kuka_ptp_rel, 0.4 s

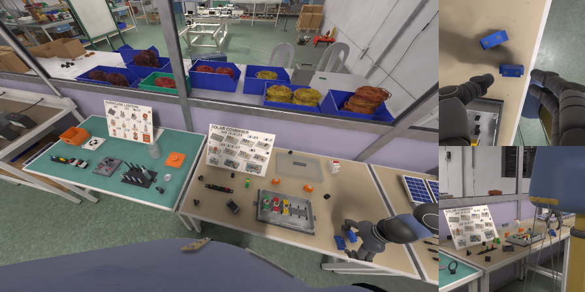R joints 81 89 -120 125 -57 -22 -66, 371 -550 86, 0 0 -100, -99 -10 0, 64, tips 0 -44 177, 15 43 178, -15 43 178. Torso joints 844. Base. Camera 127 9 905, 62 16 -76, 24 -97 -1

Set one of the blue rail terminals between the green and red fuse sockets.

PTP_REL {A1 -3.48, A2 -2.24, A3 -1.49, A4 -3.04, A5 6.07, A6 -0.96, A7 -2.69}
GRIP(51.4)
SET_thumb({thumb_x 0.0, thumb_y 5.1, thumb_z -0.9})
SET_index({index_x 0.0, index_y -3.8, index_z -0.9})
SET_middle({middle_x 0.0, middle_y -3.9, middle_z -0.9})
